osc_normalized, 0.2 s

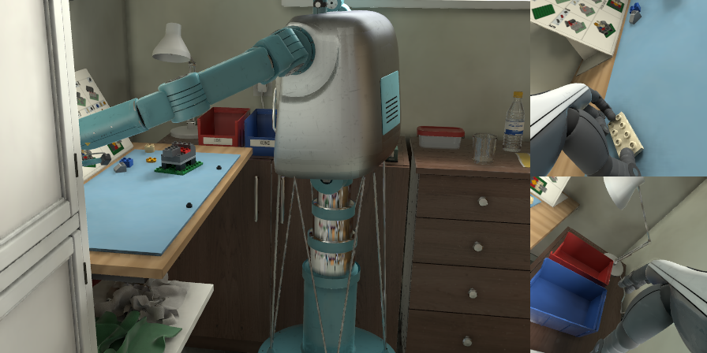R 300 -468 284, 0 0 -100, 100 0 0, 96, tips 15 -12 123, 21 106 124, 4 106 125. L 476 561 14, -1 0 -100, -79 61 1, 30, tips 16 -16 108, 16 -78 108, 6 -44 70. Base. Camera -590 1696 557, 41 -86 -29, -90 -43 0

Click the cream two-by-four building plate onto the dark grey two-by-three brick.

[0.000, 0.000, 0.000, 0.000, 0.000, 0.000, -1.00, 0.000, 0.000, 0.000, 0.000, 0.000, 0.000, 0.000, 0.000, 0.000, -0.002, -0.083, 0.153, 0.000, 0.002, 0.041, 0.69, 0.000, 0.000, 0.000, 0.000, 0.000, 0.000, 0.000, 0.000, 0.000, 0.000, 0.000, 0.000]
